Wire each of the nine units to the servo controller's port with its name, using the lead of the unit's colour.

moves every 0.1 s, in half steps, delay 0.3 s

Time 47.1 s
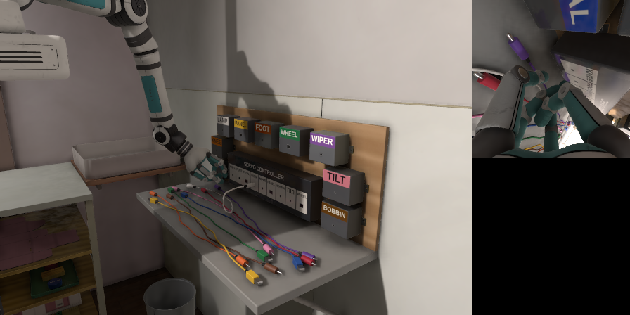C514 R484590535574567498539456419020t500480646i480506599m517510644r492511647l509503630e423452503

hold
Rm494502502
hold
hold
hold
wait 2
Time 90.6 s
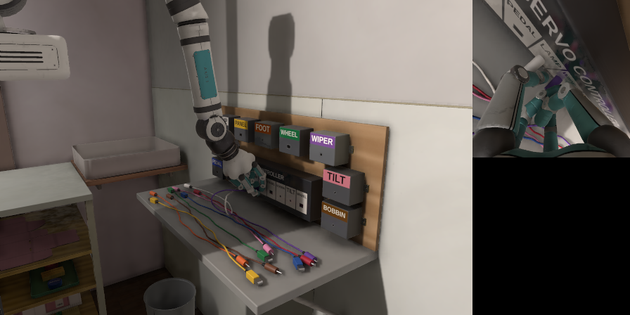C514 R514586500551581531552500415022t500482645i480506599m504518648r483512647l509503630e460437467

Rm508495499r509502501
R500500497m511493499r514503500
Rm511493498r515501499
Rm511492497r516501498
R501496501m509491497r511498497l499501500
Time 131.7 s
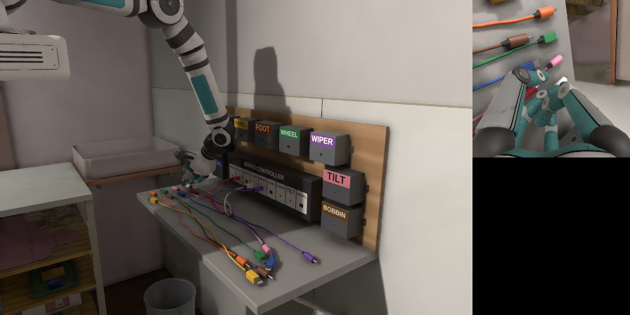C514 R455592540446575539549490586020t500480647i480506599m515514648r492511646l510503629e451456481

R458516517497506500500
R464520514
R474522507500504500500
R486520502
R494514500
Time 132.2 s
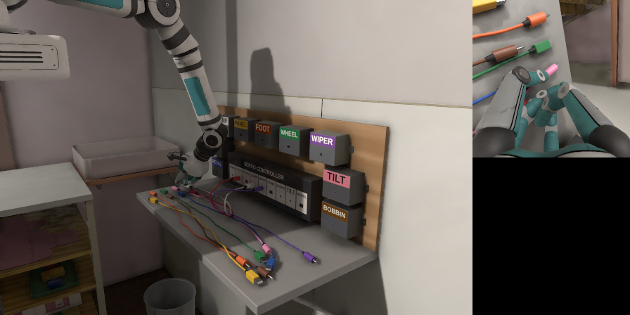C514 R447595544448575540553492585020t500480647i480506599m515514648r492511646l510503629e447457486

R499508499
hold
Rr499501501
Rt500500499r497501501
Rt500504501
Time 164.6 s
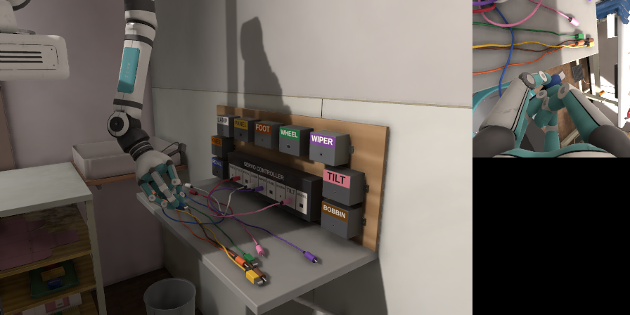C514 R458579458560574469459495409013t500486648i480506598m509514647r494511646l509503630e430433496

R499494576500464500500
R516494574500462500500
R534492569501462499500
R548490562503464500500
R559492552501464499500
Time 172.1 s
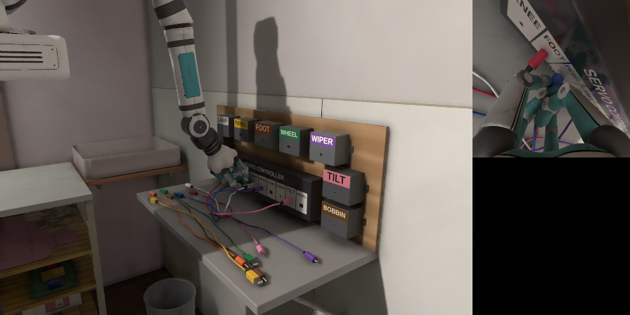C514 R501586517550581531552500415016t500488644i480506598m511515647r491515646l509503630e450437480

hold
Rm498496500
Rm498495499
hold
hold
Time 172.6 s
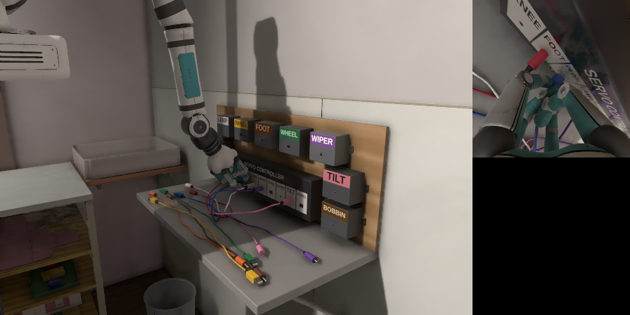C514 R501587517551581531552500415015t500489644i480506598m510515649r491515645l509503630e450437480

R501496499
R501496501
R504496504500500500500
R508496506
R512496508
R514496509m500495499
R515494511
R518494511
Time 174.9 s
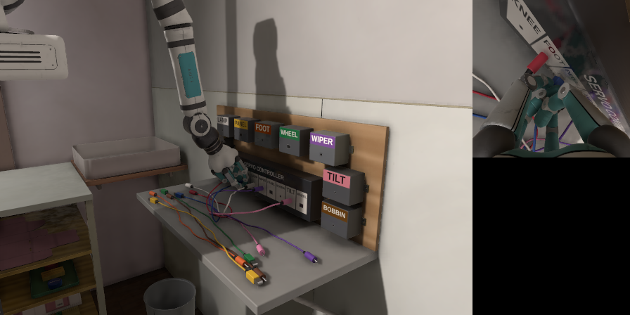C514 R501587518550582530552499415014t500493644i480506598m507516649r490518647l509502629e450438481

R533492521
R533492521l500501501
Rl499504501
Rl498506500
Rl497507501
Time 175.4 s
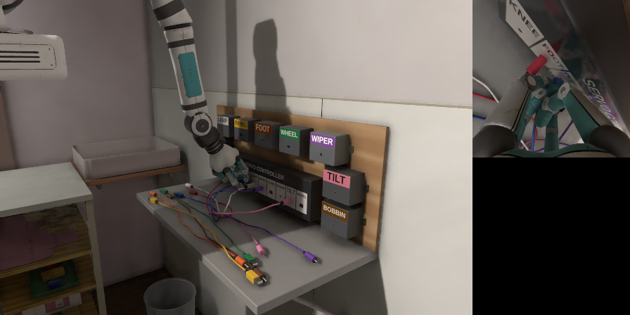C514 R502587519549582529552499415014t500493643i480506598m505517649r489518647l510501629e450438481

Rl496506502
R533492518l496502503
R537490523
Rl500494501
Rl501489501
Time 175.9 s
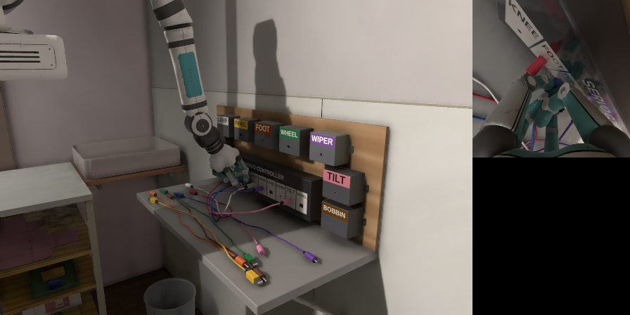C514 R502587519549582529552499415014t500494643i480506598m504517649r489518647l509508629e450438481

Rl501489501
Rl500488502
Rl499498501
R539490524l499503501
R541490527
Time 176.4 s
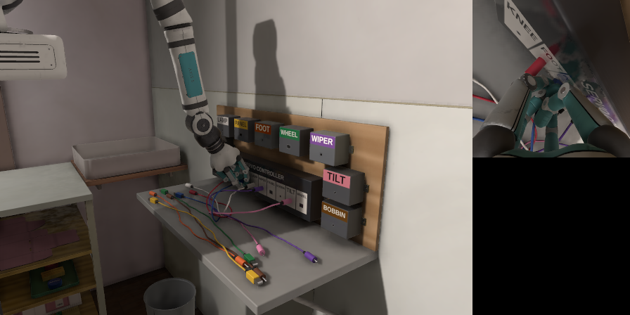C514 R502587520549582529552499414015t500494642i480506598m503518649r488518648l510498629e450438481

hold
hold
Rl498504501
Rl498507501
R534490520l497508501
R525492515l496509501
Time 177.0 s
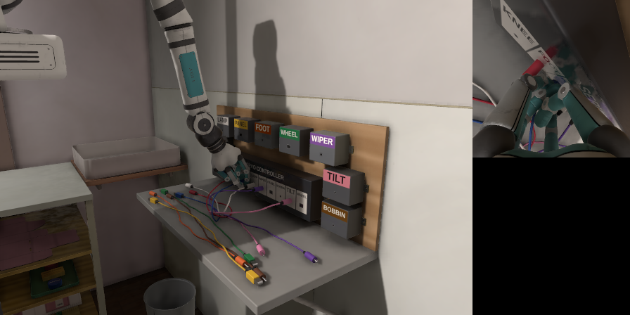C514 R503586520549582529552499414015t500494642i480506598m501518648r487518648l510501629e450438481

R514494506l495509501
R506494500
R499494496l501493501
R496494496l502489501
R496494496m497481492l502489501
Rr507487493l501489500
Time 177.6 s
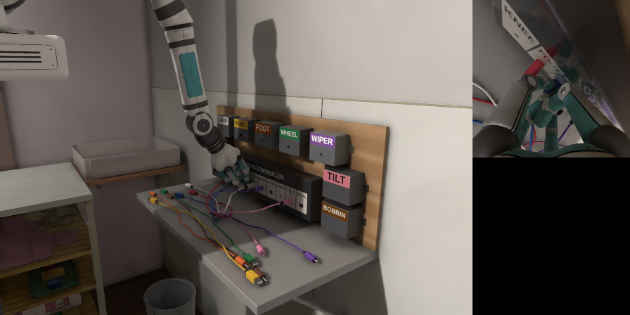C514 R503586520550581529552499414015t500494643i480507598m502518648r488519648l507510629e450438481

Rm496481491l500498500
Rm495481491l499503500
hold
Rt500508492m508494498r503492498l499504500
Rt500485503m516499500r503489498
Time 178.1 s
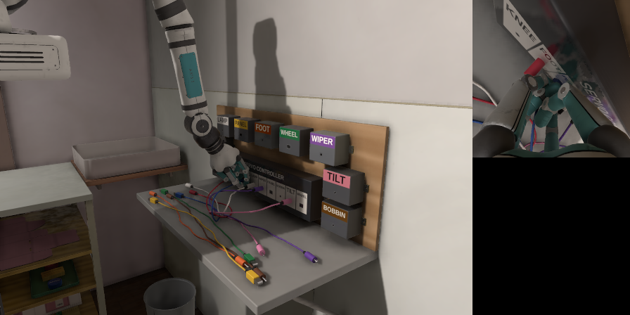C514 R503586520551581530552500414015t500494643i480506598m503518649r489519648l510498629e450437481

Rl500501500
Rt500486502m516498499r503490497
Rt500486501m512493497r503491497
Rt500486500m508490496r503491497
Rt500490499m503488497r503491497
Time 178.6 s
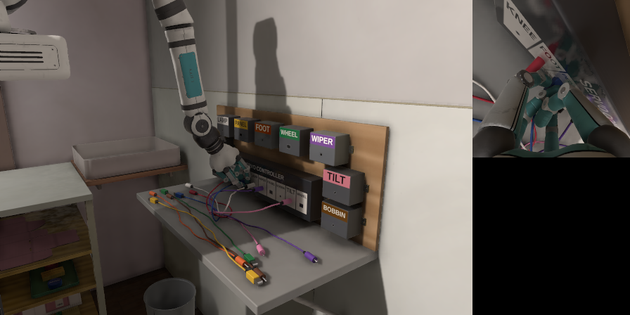C514 R502586519551581530552500414023t500482645i480506598m512517648r490516649l509503629e450437481

Rt500500497m500490499r503491497
Rt500512494m496493500r503491497
Rt500521494m493495500
Rt500509501m490497499r504490496
Rt500498506m489497498r504490496
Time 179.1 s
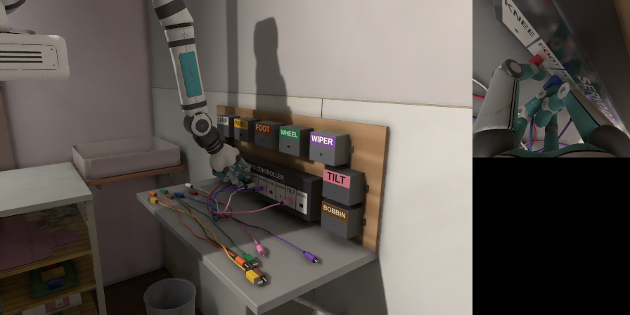C514 R502586518551581530551500414025t500473642i480506598m514512646r490514650l509503629e450437481

Rt500489509m488497497
R496502501t500491507m489497495r505489496
R498496491t500497502
R499488482500498503500t500502499m494499496r505489496
R495470477501492501500
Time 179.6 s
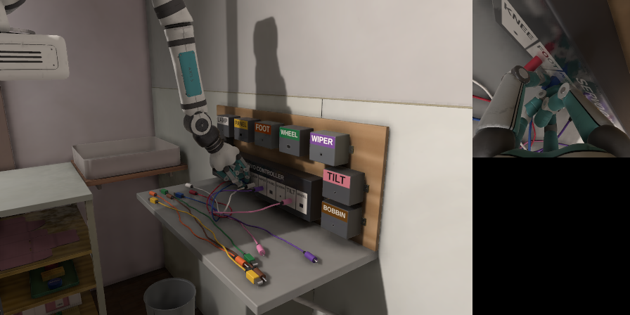C514 R503585519551580530551500414021t500480646i480506598m508514648r487515651l509503629e450437481

R485458478501482499500m509501502r503493497
R471464486501472499500t500501499m508501502r503493497
R471480494501474499500t500499500m506501502
R485492498501486501500
Rt500500501
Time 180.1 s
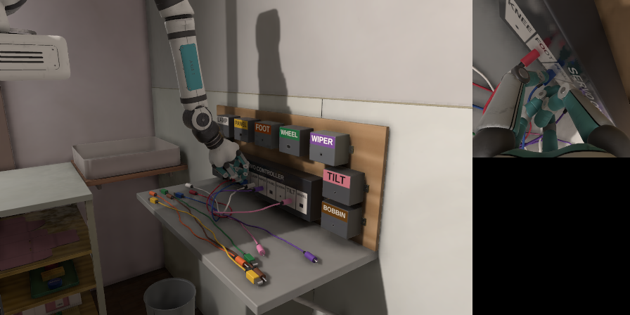C514 R501579515548580535559500420013t500481646i480506598m506512645r491505648l509503629e451429476

R500500497500500500500t500501499
Rt500502499
hold
hold
R497496497500498500500
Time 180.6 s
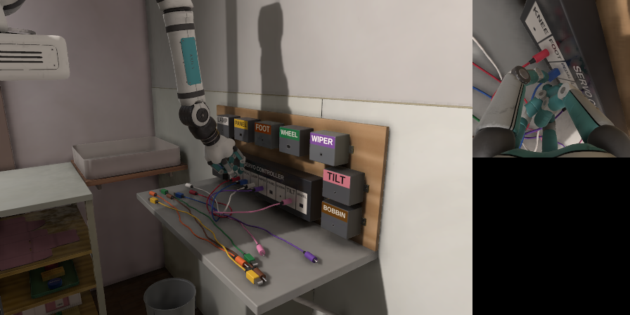C514 R498578515544580540567500426013t500480646i480506598m509513646r492501647l509503629e451428475

R493494498500494500500
R482492501501482499500
R467492503503470497500
R459492505503464497500
R459492508501462499500
R460492510501462499500
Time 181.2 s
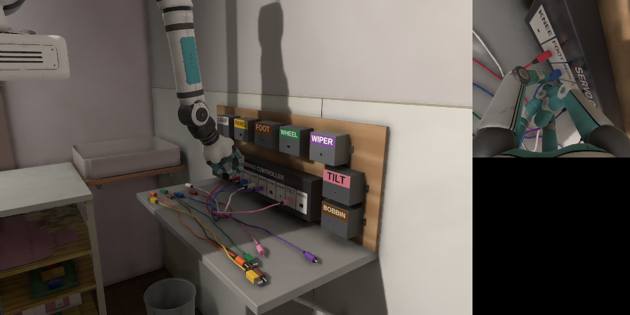C514 R495577516541580544573500432012t500482645i480506598m510513646r492501647l509503629e452427474

R460494510504462499500
R459494508504462499500
R460494507501462499500
R460494510501462499500
R460496512504462499500
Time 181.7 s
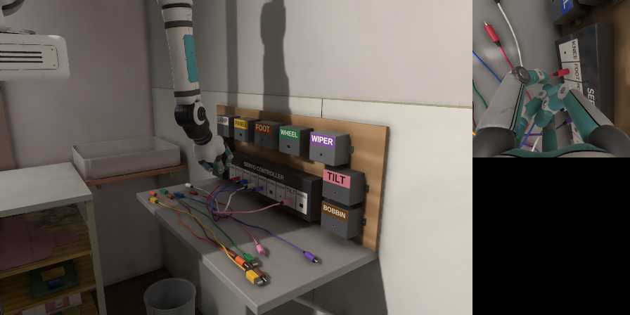C514 R483575520525578558592499462012t500482645i480506598m510513646r492501647l509503629e453426472

R460498512504460499500
R460498510501462499500
R460498510501462499500
R460498512503462497500
R460500512503462497500
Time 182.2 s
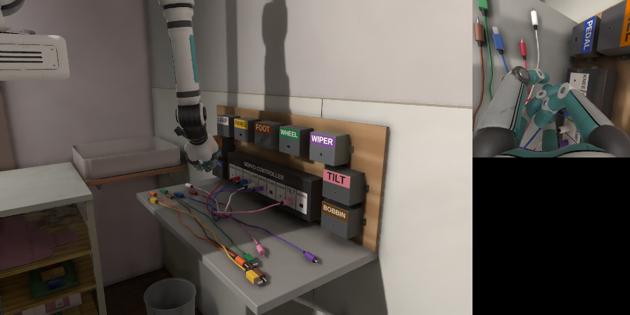C514 R472575523504577564600498497012t500482645i480506598m510513646r492501647l509503629e453426472

R458504511501462499500
R461506511501462499500
R461508511503462500500
R463510512503462500500
R461514511501462499500
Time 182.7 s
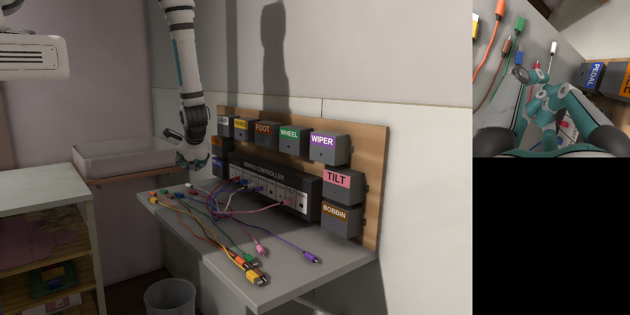C514 R460575527483576563595495532012t500482645i480506598m510513646r492501647l509503629e453429474

R464518511503462497500
R468524510503462497500
R473528509501462499500
R477532507501462499500
R483536505503468497500
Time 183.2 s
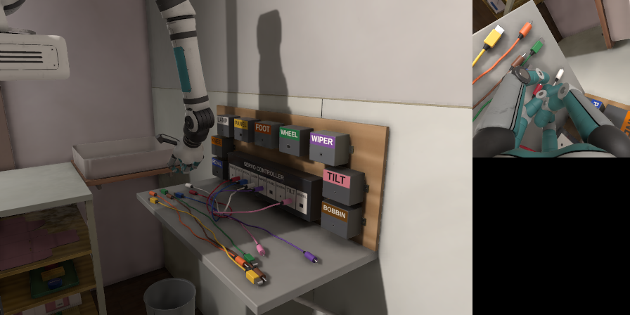C514 R450580531463575555577493563012t500482645i480506598m510513646r492501647l509503629e451436479

R489538502501478499500
R493530501
R496520498500496500500
R500512497
R500504497
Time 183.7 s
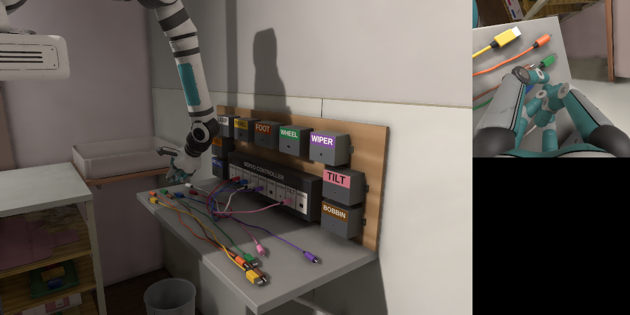C514 R445590533450575543557491582012t500482645i480506598m510513646r492501647l509503629e450447482

hold
hold
Rr500506501
Rr500510501
Rr499510501
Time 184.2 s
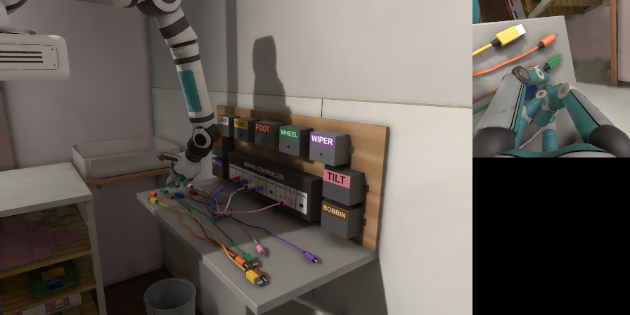C514 R444592533449575542556491582012t500482645i480506598m510513646r492501647l509503629e450449482

Rr498507501
Rr499503499
hold
hold
hold
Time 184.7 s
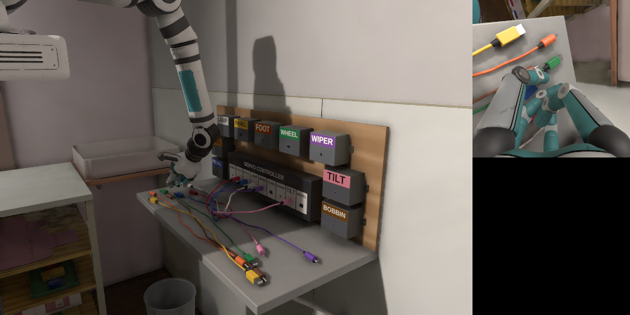C514 R444592533449575542556491582016t500482645i480506598m510513646r491511648l509503629e450449482

Rt500499500
Rt500498501
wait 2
R487502504500500497500t500501499
R473506509497500494500
R463512512496500493500t500501500
R463518512496500493500t500499501
R470522509497500494500
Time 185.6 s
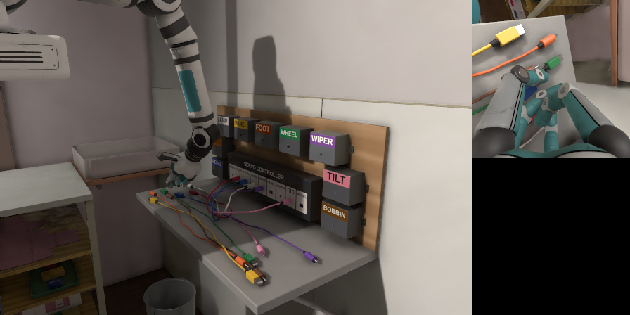C514 R444592533450575542556491582017t500480646i480506598m510513646r492512646l509503629e450449483

R478520506499502496500t500499501
R490518504
R496514501
hold
R499500496
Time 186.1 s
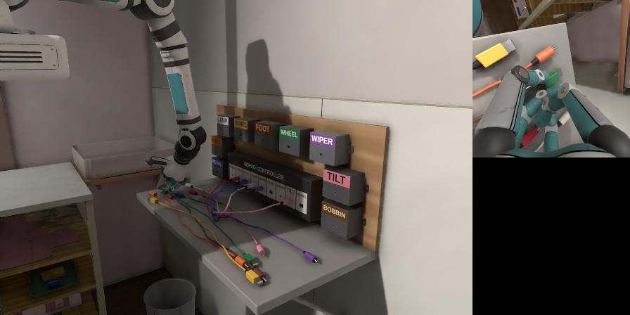C514 R435598537455580540556491582017t500480646i480506598m510513646r492512646l509503629e444451489

Rt500501499r498500501
hold
Rt500503501
Rt500505501r501496500
Rr504492495
Rt500507499
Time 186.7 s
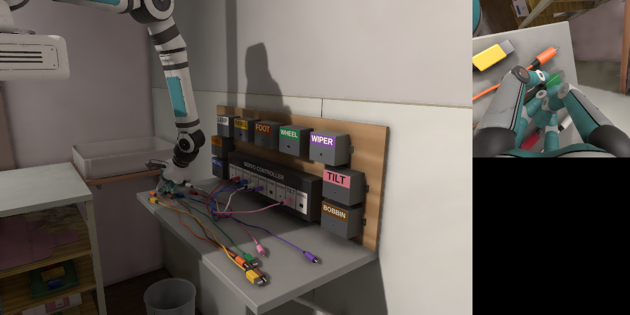C514 R435600537455580540556490582016t500481646i480506598m510513646r493512646l509503629e444452489

Rt500508498
Rm499499500
hold
Rm498498500
hold
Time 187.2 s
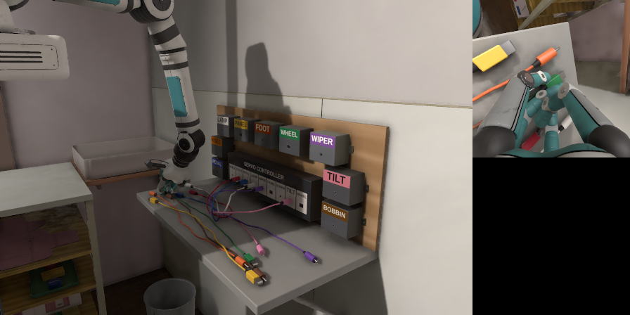C514 R435600537455580540556491582013t500485648i480506598m510514647r494510645l509503629e444452489

hold
R500498500
R500496500
R499492499
R497488497m501500499
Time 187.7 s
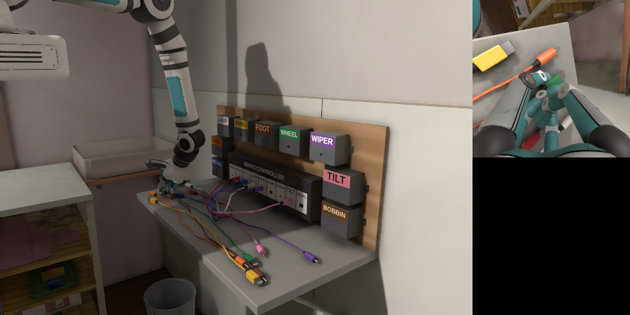C514 R435599537455580540556491582013t500485649i480506598m509514648r494511645l509503629e444452489

Rm502501500
Rt500508498m503502500
Rm502500500
Rm501499499
Rm499497498
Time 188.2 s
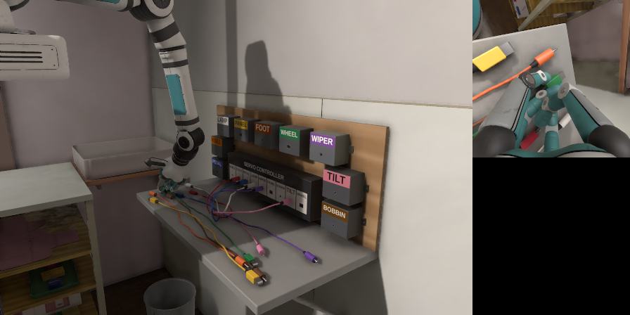C514 R435598537455580540556490582014t500485649i480506598m511515647r494511645l509503629e444451489

R500488497
R497466494500502500500
R498442489500508500500
R498424480501518501500
R503414468500524503500
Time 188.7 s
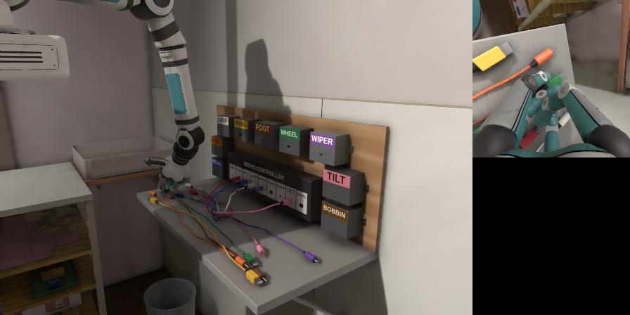C514 R435597537455580540556490582014t500485650i480506598m511514646r495511645l509503629e444450489

R508410452501528504500
R514416436501530504500
R522430420501530504500
R528446409501530504500
R534462404501530504500
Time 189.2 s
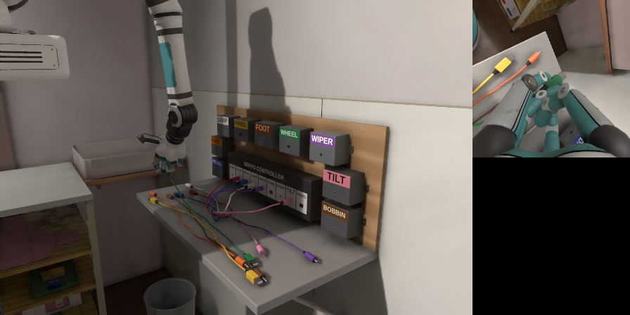C514 R437573527464578550574491567014t500485650i480506598m511514646r495511645l509503629e445424481

R537472401501530504500
R540478401501530504500
R545482402500530503500
R550486403500530503500
R552488406501530504500
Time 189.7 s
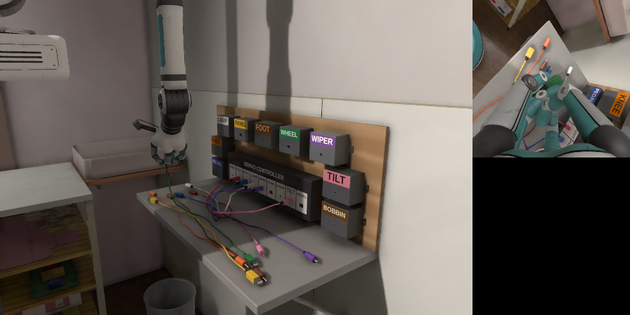C514 R446563502477577560590494543014t500485650i480506598m511514646r495511645l509503629e454413460

R558492409501530504500
R559494411498530504500
R562494414498530504500
R565496417500530503500
R569498418500530503500
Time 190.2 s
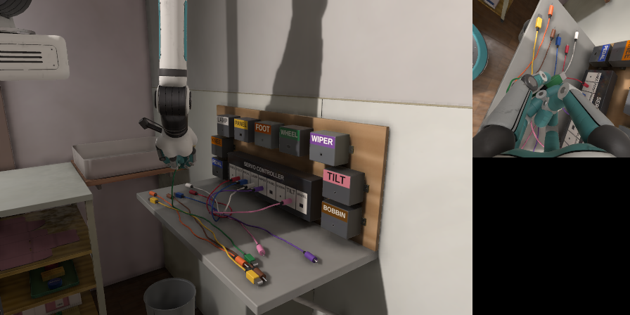C514 R460561479491576565598496518014t500485650i480506598m511514646r495511645l509503629e461412440

R571500421500530503500
R577504427500530503500
R584506437500532503500
R589508449500532503500
R594512463500530503500
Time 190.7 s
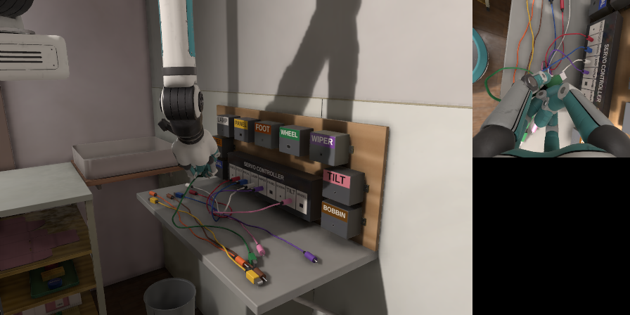C514 R481560455508575565599500487014t500485650i480506598m511514646r495511645l509503629e463412415

R598518486500530503500
R597524506500532503500
R592532521500532503500
R586542529501530501500
R575548532500528500500
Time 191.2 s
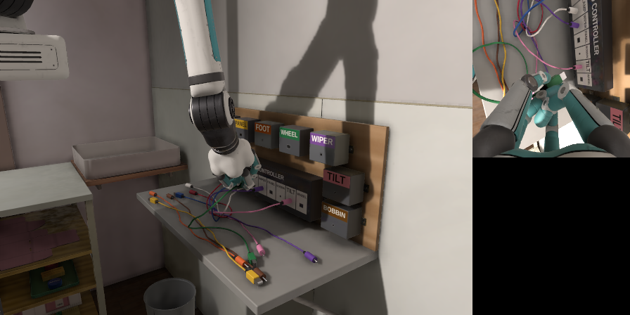C514 R508565447524576561591504460014t500485650i480506598m511514646r495511645l509503629e466420412

R560550530499526501500
R547546528501522501500
R536542524501520501500
R527536521500514500500
R519528515499510499500
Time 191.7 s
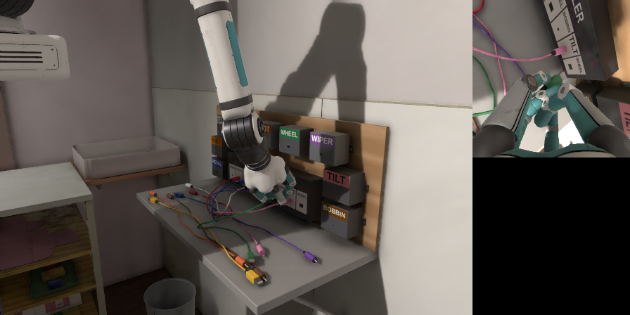C514 R526577453535576555580506440014t500485650i480506598m511514646r495511645l509503629e471431419

R512518510
R507508505
R501502501
hold
hold
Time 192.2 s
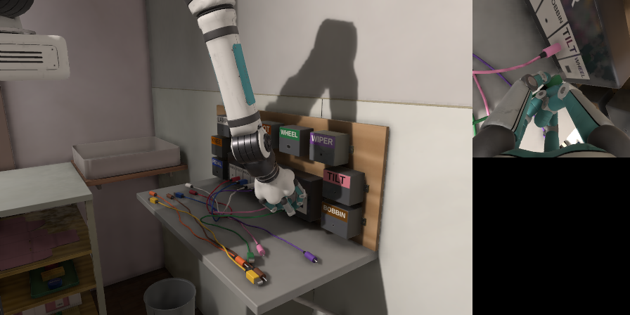C514 R533585458540576551573507433014t500485650i480506598m511514646r495511645l509503629e473441424

hold
hold
R497498500
R496498501
hold
R499498501
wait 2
R506496503505498506500
